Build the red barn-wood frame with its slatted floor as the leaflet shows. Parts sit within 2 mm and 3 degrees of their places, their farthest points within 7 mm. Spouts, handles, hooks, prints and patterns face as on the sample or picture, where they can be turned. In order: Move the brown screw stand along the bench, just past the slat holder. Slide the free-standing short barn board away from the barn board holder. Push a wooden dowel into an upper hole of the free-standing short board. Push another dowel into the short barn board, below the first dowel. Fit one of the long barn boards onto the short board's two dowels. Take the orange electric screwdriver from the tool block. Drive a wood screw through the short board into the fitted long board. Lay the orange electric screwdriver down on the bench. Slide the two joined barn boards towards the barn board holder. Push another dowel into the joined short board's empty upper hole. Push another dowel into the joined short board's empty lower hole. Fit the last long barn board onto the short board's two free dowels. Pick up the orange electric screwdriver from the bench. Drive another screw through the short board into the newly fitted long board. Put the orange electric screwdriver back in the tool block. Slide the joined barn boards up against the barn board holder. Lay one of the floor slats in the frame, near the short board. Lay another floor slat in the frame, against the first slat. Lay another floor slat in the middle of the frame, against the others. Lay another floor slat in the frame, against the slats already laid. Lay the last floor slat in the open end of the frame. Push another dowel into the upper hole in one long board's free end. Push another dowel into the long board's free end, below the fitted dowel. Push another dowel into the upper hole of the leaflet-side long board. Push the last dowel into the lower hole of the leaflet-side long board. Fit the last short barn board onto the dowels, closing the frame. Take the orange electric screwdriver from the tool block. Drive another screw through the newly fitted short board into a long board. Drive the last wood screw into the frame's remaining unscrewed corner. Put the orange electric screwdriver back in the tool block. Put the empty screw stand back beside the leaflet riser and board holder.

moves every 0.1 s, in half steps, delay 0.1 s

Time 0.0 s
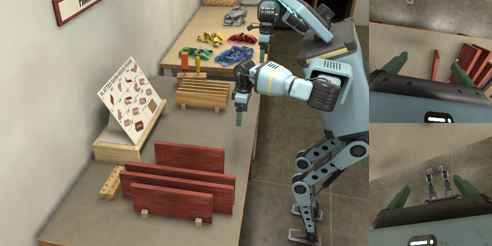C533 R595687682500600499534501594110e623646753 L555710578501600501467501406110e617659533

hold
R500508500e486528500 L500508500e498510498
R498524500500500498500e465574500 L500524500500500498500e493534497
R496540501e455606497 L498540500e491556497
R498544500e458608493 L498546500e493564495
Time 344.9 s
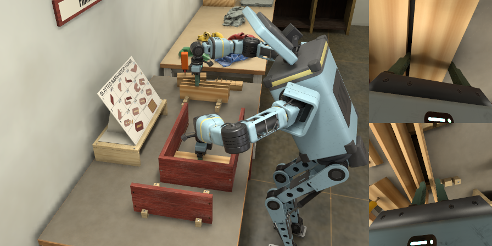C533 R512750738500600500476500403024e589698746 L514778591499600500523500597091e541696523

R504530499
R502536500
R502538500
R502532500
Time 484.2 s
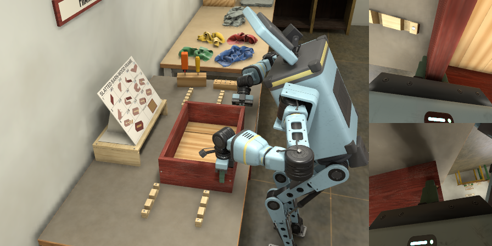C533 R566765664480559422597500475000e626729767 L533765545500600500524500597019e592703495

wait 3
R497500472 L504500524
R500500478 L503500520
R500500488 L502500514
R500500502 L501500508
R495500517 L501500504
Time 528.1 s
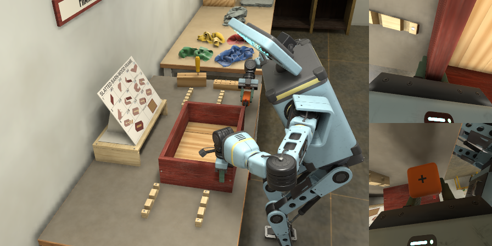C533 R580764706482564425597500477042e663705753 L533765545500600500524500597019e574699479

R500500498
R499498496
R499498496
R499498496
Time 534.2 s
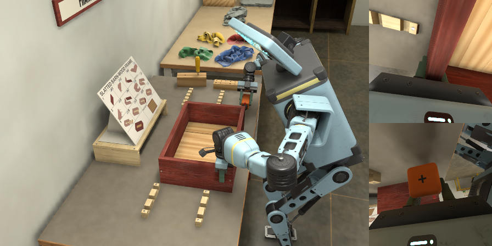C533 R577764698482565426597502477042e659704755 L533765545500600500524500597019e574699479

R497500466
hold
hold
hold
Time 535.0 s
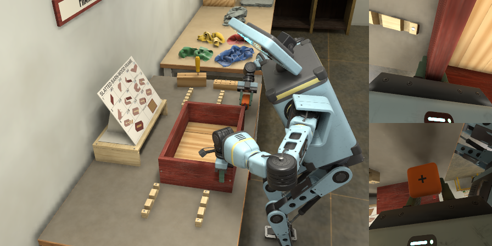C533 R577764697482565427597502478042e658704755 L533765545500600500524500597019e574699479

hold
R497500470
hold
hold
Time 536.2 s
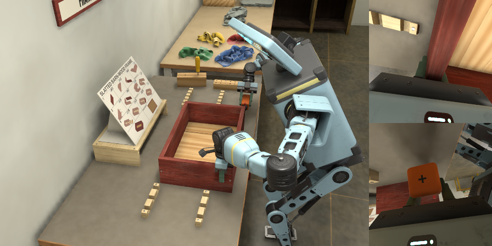C533 R577764696482565427597502477042e658704755 L533765545500600500524500597019e574699479

R496500472
hold
hold
hold
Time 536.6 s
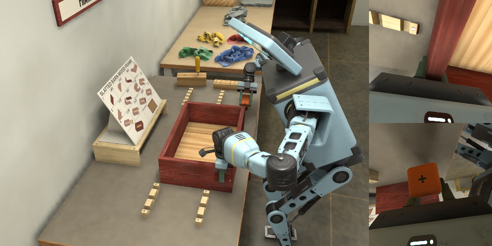C533 R577764696482565427597502478042e658704755 L533765545500600500524500597019e574699479

hold
hold
R497500472
hold
hold
hold
R497498470
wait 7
R495500468
hold
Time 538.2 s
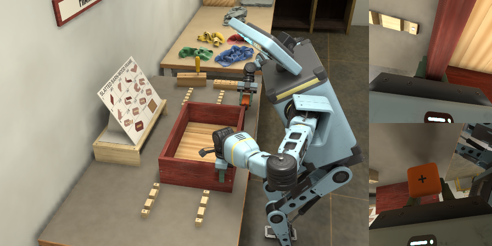C533 R577764696482566427597502477042e658704755 L533765545500600500524500597019e574699479

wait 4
R497500466
hold
hold
hold
R497500466
hold
hold
R497500470
R498500474
R499500482 L506500513
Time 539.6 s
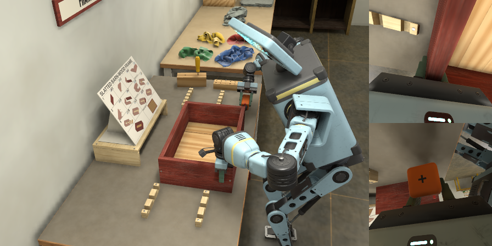C533 R577764696482565427597502478042e658704756 L533765545500600500524500597019e574699479

R501498494 L506500509
R505498505e506506497 L503500506
R507498517e513508494 L502500502500500500531
R507498531496500503500
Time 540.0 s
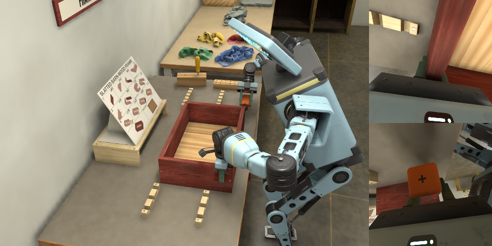C533 R577764696482565426597500477042e658704755 L533765545500600500524500597019e574699479

R504496536501498504500 L502498500
R500492536508496511500 L500490500
R496486539513494518500 L500476498
R493482544518490523500 L500454500
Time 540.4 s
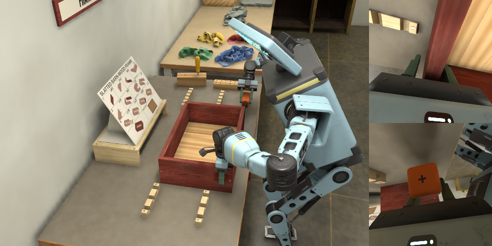C533 R578763702481565426597503478042e662705753 L534764545500600500524500597050e574699479

R489480546521488527500e524510488 L502434500
R489478546523488529500e522514486 L500426500
R489478544523488529500e520510487 L500430500
R489478544523486527500e515510490 L500448500
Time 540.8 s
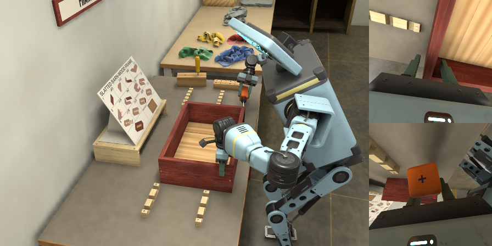C533 R576759713473571435596526489042e667706750 L533751545500600500524501597050e575696479

R489478546524486524500 L500466500
R489478546526486524500 L500486500
R489476546526484524500 L500496500
R489476546526484522500
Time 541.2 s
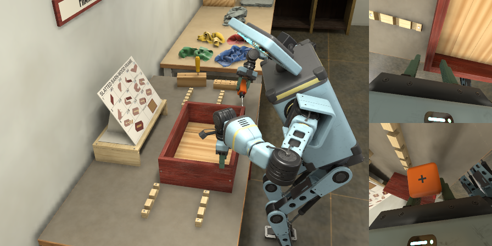C533 R574754723465577446589545506042e670708748 L533743545500600499524501597050e575694479

R487476547526484522500e507514495
R489476544528484522500
R491478544528484520500
R489478546529484518500
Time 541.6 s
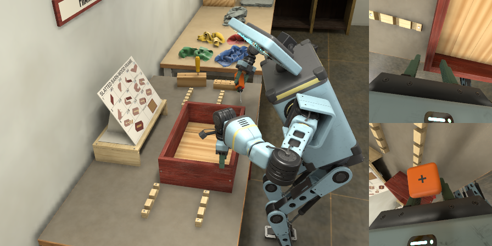C533 R572749733458580458578556527042e672710747 L533743545500600499524501597050e574694479

R490476548529484518500
R489476546529484518500e500510498
R491476546529484516500
R489476546531482515500
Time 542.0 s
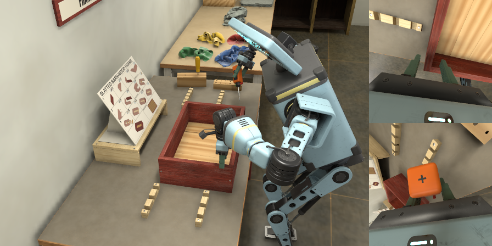C533 R570744744451582470566557549042e672711747 L533743545500600499524501597050e574693479

R489476546532482513500
R489474546532484513500
R491474546532484511500e496506503
R491474546532482511500e494510503
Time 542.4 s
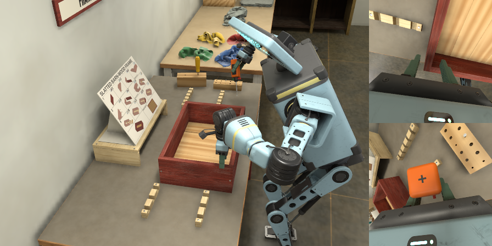C533 R567739754446583483553548570042e671710747 L533743545500600499524501597050e575693479

R491474546532482509500
R489474546534484509500
R491476546534484507500
R492474548534484507500
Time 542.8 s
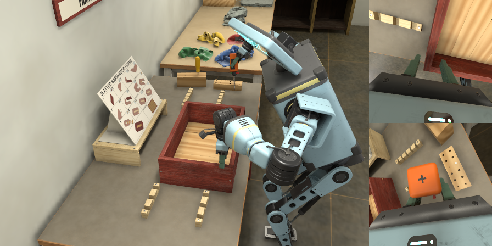C533 R565734764442581497539532586042e669711748 L533743545500600499524501597050e574693479

R491474546533484505500
R492478540531486503500e491500506
R494480535527490504500e492506503
R496484525519492503500
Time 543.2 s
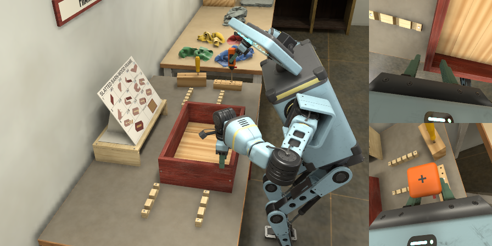C533 R564729774439579509527510596042e668710749 L533743545500600499524501597050e574694479

R496490515512494500500
R499496506506498499500
hold
hold
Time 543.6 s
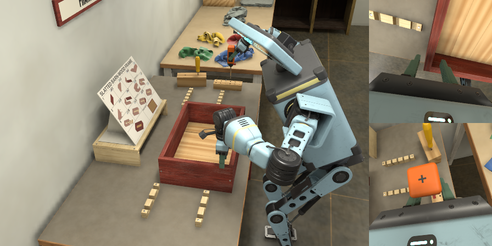C533 R563727778438577515523500597042e667710750 L533743545500600499524501597050e574694479

hold
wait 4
R498498502
R495500505
R489504510
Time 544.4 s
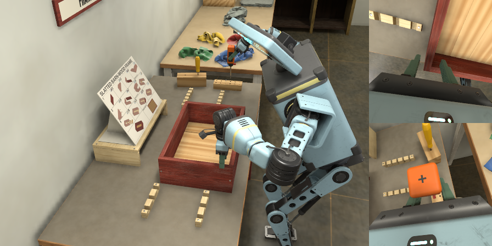C533 R563727779438577515523500597042e667710750 L533743545500600499524501597050e574693479

R486506516
R485506519
R484504517502500502500
R488504512
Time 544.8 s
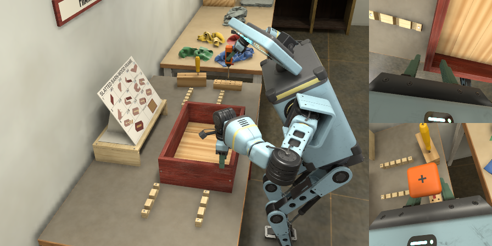C533 R559728782438577515523500597042e664709752 L533743545500600499524501597050e574693479

R493502507
R496502503
R496502501
R494506503
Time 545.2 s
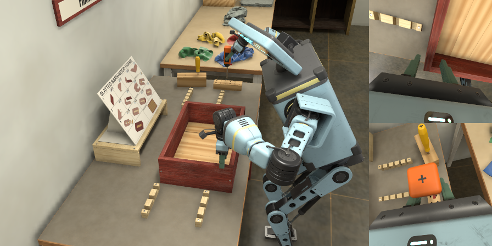C533 R558730784437577515523500597042e663709752 L533743545500600499524501597050e574693479

R492510503 L500500498
R494510501
R498506500
R500504500
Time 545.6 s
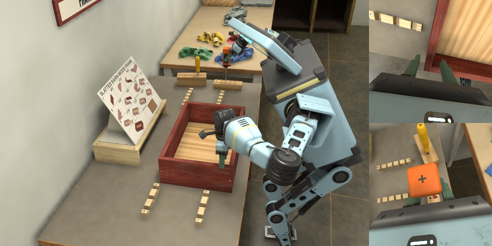C533 R556732784438577515523500597042e662709753 L533743545500600499524501597050e575694479

R500506500
R500508500
R500510500
hold
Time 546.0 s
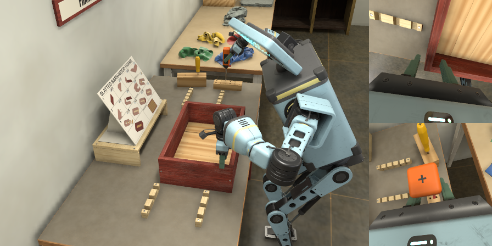C533 R556732784437576516524499597042e662708753 L533743544500600499524501597050e575694479

hold
hold
hold
R500510500 L488498504
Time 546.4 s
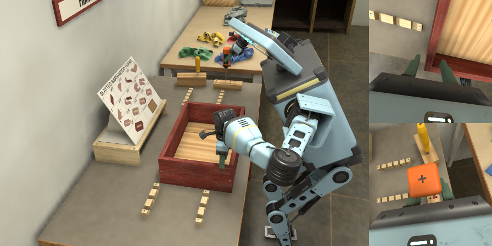C533 R556732784437576515523500597042e662708753 L533743544500600499524501597050e575694479

L475498508
R500510500 L451498512
L430496517e454486528
L410494523e441484538
